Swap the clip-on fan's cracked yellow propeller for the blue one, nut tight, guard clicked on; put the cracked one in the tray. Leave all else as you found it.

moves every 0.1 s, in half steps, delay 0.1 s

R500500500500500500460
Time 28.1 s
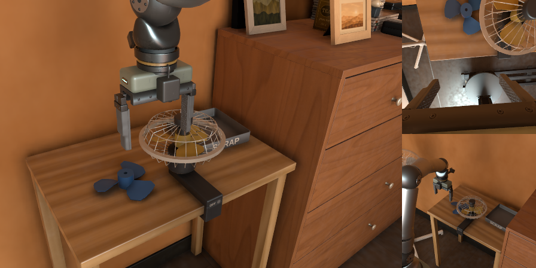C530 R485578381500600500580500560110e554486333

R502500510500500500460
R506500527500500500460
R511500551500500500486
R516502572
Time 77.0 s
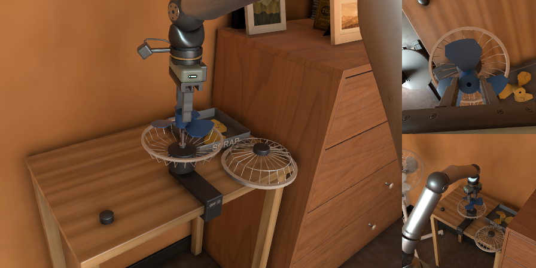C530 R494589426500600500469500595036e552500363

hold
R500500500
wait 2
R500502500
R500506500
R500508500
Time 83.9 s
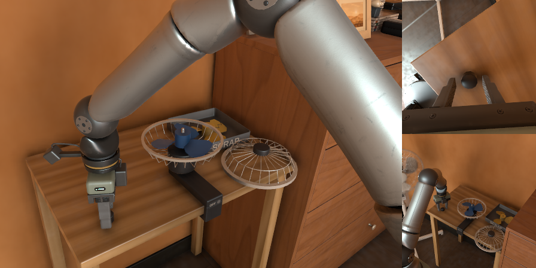C530 R458629383500600500482500598048e522513357

hold
hold
R500500500500500500460
R500500500500500500460
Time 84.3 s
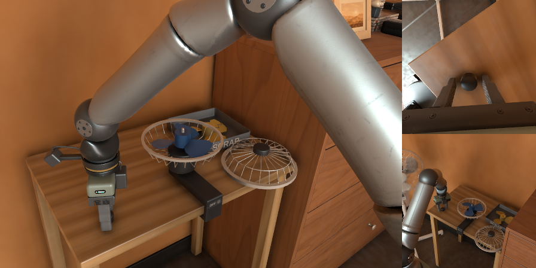C530 R458630383500600500482500598048e522513357

R500500500500500500467
hold
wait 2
R500486500
R500468500500498500500
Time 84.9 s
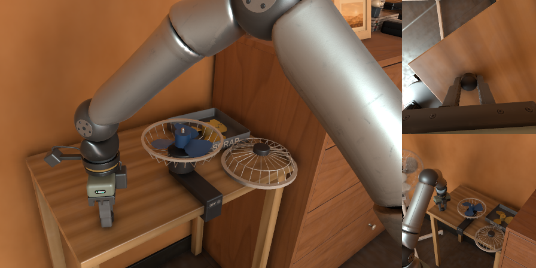C530 R458630383500600500482500598028e522513357

R503446503500494500500
R508430510500488500500
R519420520500472500500
R530420532500456500500
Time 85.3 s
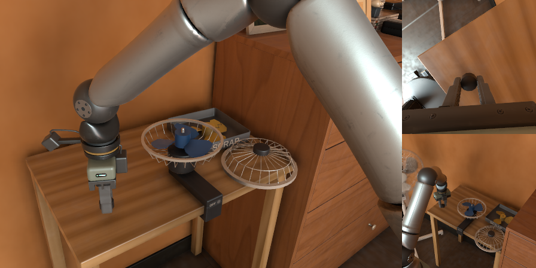C530 R459619384500600500478500597028e527508355

R541430548500448500500
R548442559500446500500
R554456566500444498500
R558466569500444498500
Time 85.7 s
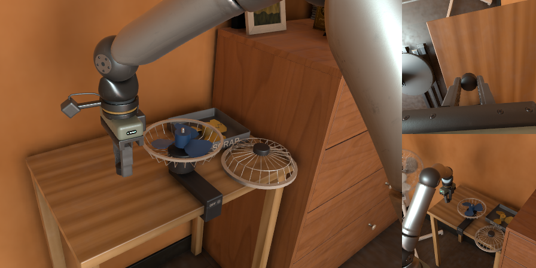C530 R467603394499600500443499582028e538502357

R561470571500444500500
R561470571500442500500
R558472569500442500500
R553476564500444500500
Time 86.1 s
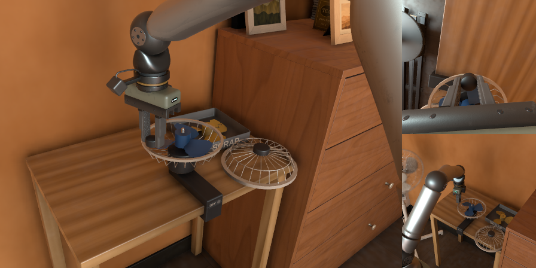C530 R481596410500600500414500550028e549501363

R548482557500444500500
R541490548500444500500
R531500536500454500500
R522510526500466500500
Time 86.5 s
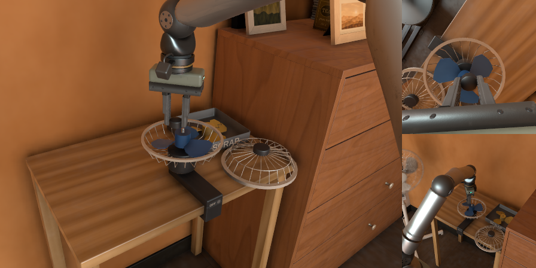C530 R491592423500600500400500509028e557503368

R511516514500480500500
R503516505
R500510500
R500504498
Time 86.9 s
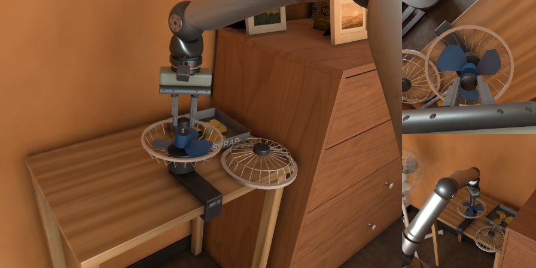C530 R495595426500600500400500493028e559505371

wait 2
R500500500
R500502502
R500506502
R500508500
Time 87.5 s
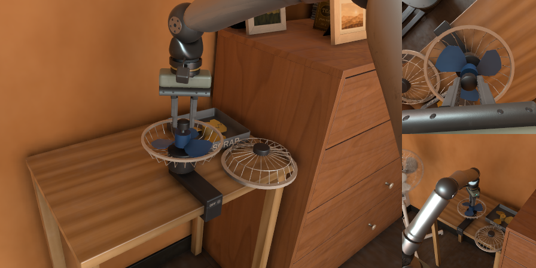C530 R495595426500600500400500493028e559505371

R498508500
R498508500
R500508500
hold
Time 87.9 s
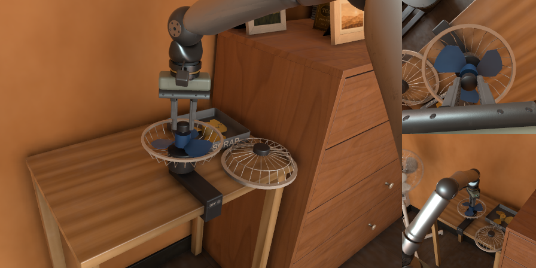C530 R494597426500600500400500493028e559505372

hold
R500502500500546500500
R500502500500592500500
R500502500500608500500
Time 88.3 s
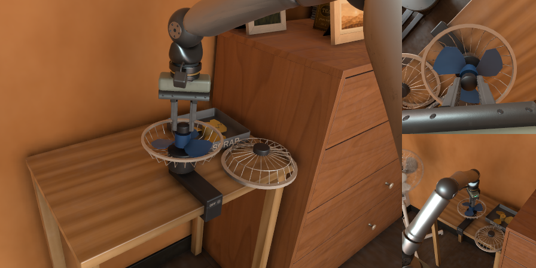C530 R494598426500600500400500507028e558505371

R500502500500610500500
R500502500500608500500
R498504500500608500500
R498504500500608500500
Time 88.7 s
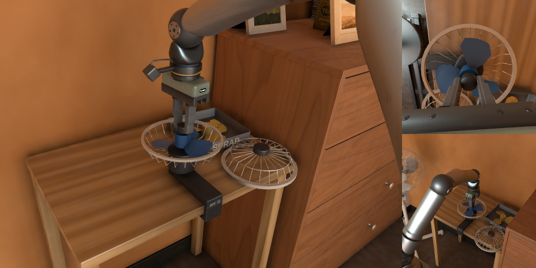C530 R495598426500600500438500579028e553503367

R498504500500610500500
R498504502500610500500
R498504502500608500500
R498504502500608500500e481500490
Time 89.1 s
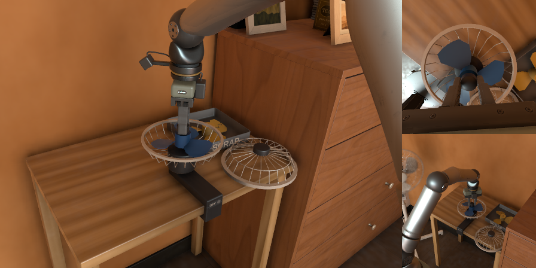C530 R495598426500600500517500598028e548502363

R498504502500610500500
R498504502500610500500
R499504504500608500500
R499504504500608500500
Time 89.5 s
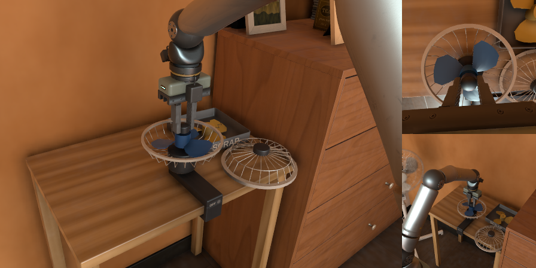C530 R495598426500600500585500553028e543501359

R499504504500610500500
R499504504500610500500
R501504504500610500500
R501504504500608500500
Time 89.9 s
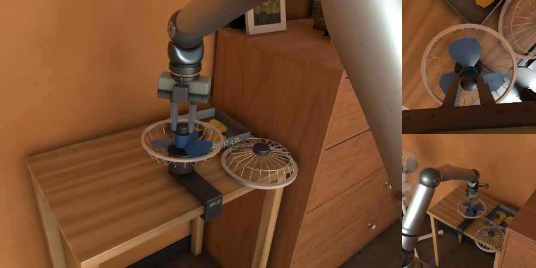C530 R494598426500600500596500473028e538502356

R501504504500608500500
R501504504500610500500
R503504503500610500500
R503504503500610500500
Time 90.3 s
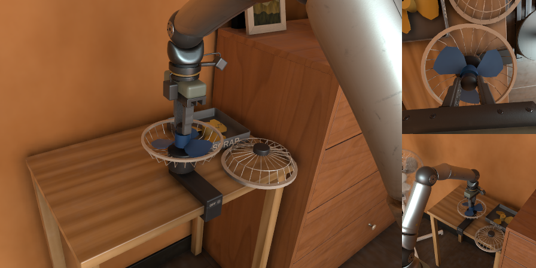C530 R494598426500600500544500410028e533502353

R503504503500608500500
R502504502500608500500
R502504502500602500500
R502504502500564500500
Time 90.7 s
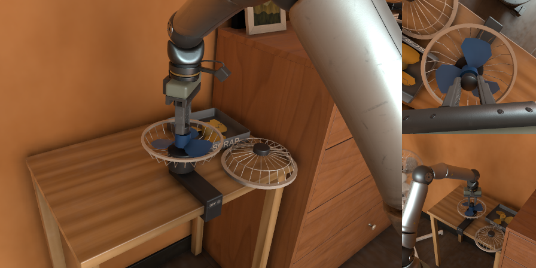C530 R494598426500600500463500407028e527504349

hold
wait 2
R500500500500500500500
hold
hold
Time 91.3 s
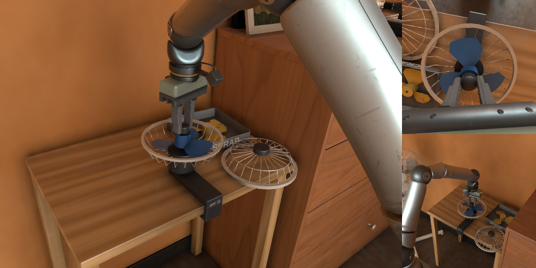C530 R494598426500600501438500421028e525505348

hold
R500500500500500500511
hold
hold
hold
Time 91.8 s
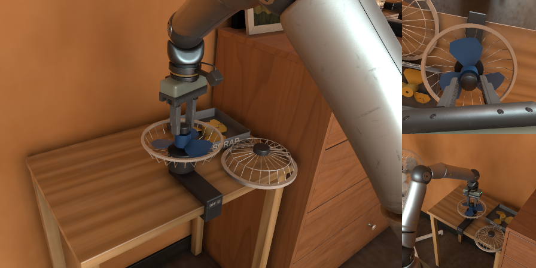C530 R494598426500600501438500422039e525505348

R500500500500482500500
R502502500498438498500
R502502502500404498500
R500502502500394500500
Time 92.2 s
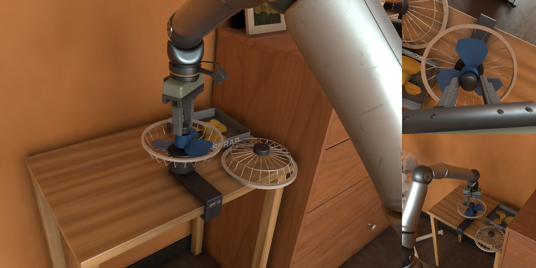C530 R494598426500600500466500406039e527504349

R500500500500392500500
R500500500500390500500
R500500498498390500500
R500500500498392500500
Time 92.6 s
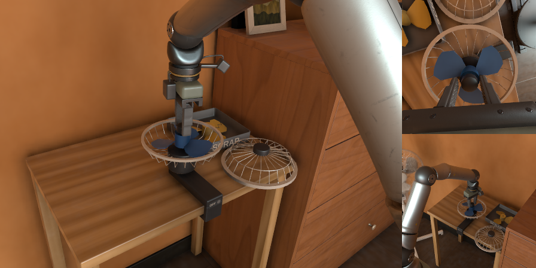C530 R494598426500600500547500412039e532503352

R500500502500392500500
R500498500500392500500
R500500500500390500500
R500500500500390500500
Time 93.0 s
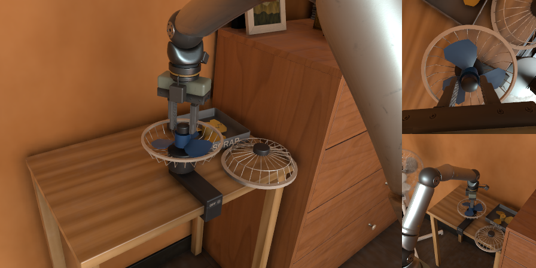C530 R494598426500600500597500475039e537502356

R502500500500392500500
R500498500500392500500
R500500500500392500500
R500500500500390500500
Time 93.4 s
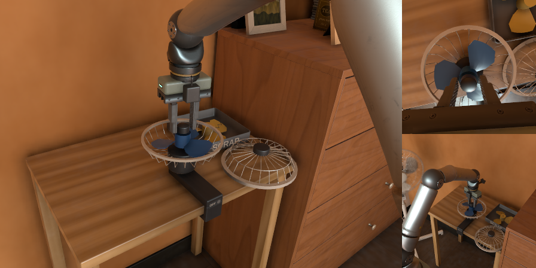C530 R494598426500600500583500555039e542501359

R500500500500392500500
R500500500500392500500
R500500500500390500500
R500500500500390500500
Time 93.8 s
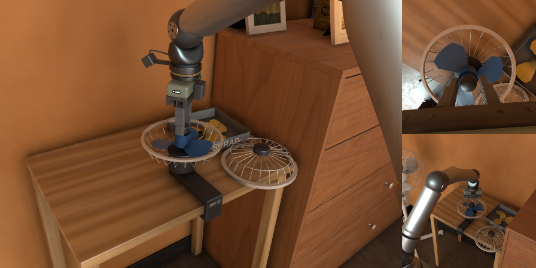C530 R494598426500600500514500599039e547502363

R500500498500392500500
R500500500500392500500
R500500500500410500500
R500500500500452500500
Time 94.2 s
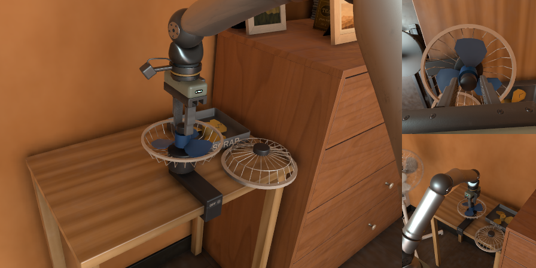C530 R494598426500600500437500578039e552503366

hold
hold
R500500500500500500461
hold
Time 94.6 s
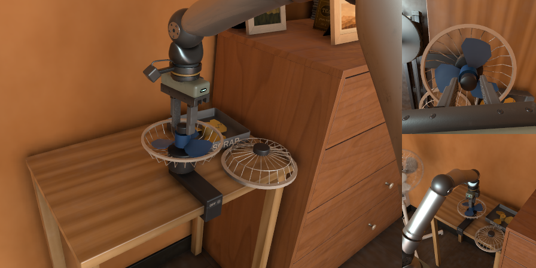C530 R494598426500600500428500569039e553503367

hold
hold
R498500502500518500500
R498500500500560500500
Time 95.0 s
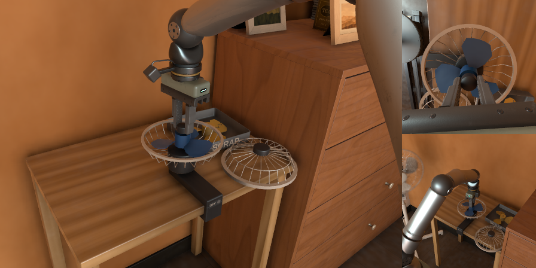C530 R495598426500600500429500570028e553503367

R498500500500596500500
R498500502500610500500
R498500502500610500500
R498500502500610500500
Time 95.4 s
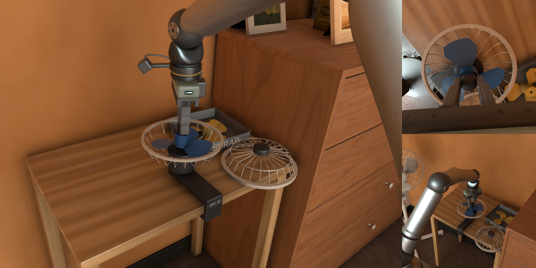C530 R495598426500600500492500600028e550502364

R498500502500610500500
R498500502500610500500
R498500502500610500500
R498500502500612500500
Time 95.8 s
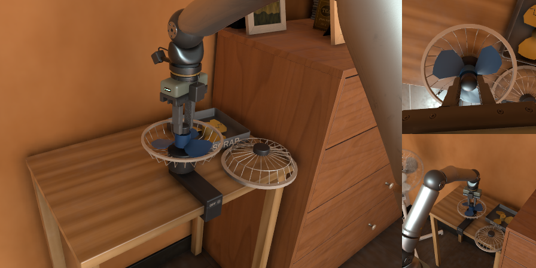C530 R495598426500600500568500573028e545502361

R498500502500612500500
R499500504500610500500
R499500504500610500500
R501500504502612500500
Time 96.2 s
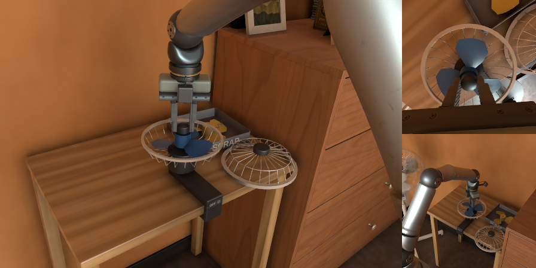C530 R494598426500600499600500499028e540502357

R501500504502610500500
R501500504500610500500
R501500504502612500500
R501500504502612500500
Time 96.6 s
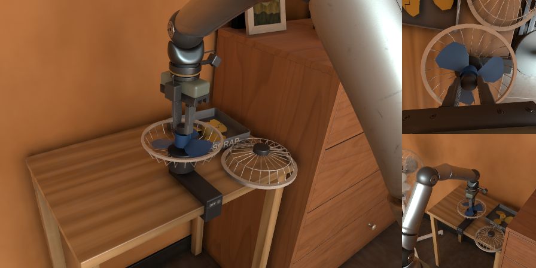C530 R494598426500600500566500425028e535502354

R501500504500610500500
R501500504500610498500
R500500502500612498500
R502500502500612500500
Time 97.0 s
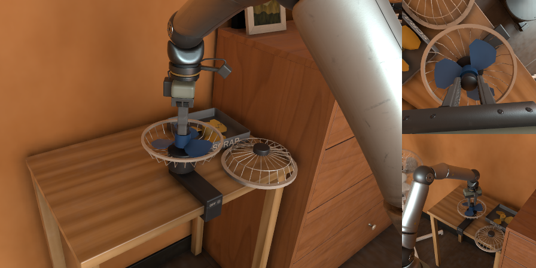C530 R494598426500600500488500401028e529504351

R502500502500592500500
R502500502500548500500
R500500502500514500500
hold
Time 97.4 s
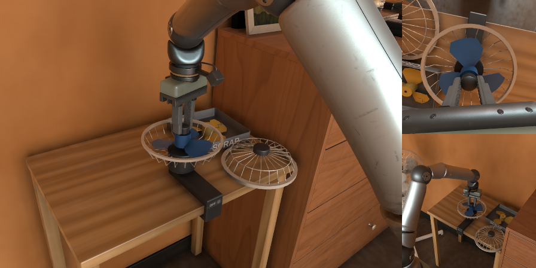C530 R494598426500600500439500421028e525505348

hold
R500500500
hold
hold
hold
R500500500500500500510
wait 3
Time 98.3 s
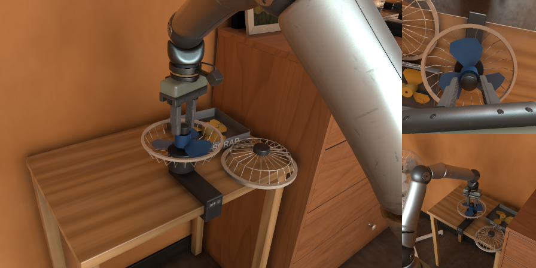C530 R494598426500600500439500421038e525505348

R500500500500490500500
R500500500500450500500
R500500502500410500500
R502500502500394500500
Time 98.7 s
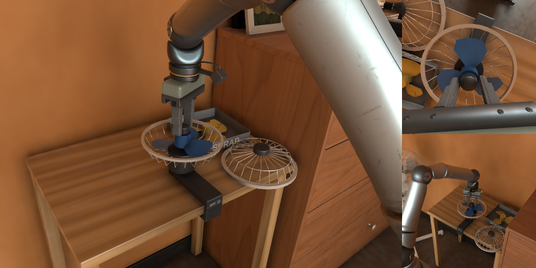C530 R494598426500600500461500408038e526505348

R500500500500390500500
R500500500500390500500
R500500500500392500500
R500500500500392500500
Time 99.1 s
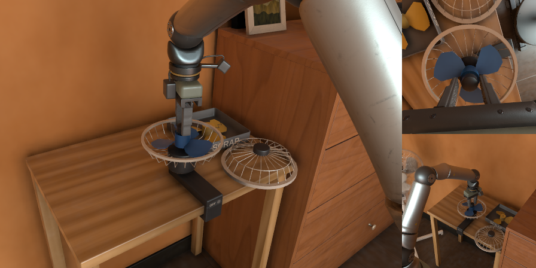C530 R494598426500600500543500410038e531503352

R500500500500390500500
R500500500500390500500
R500500500500392500500
R500500500500392500500
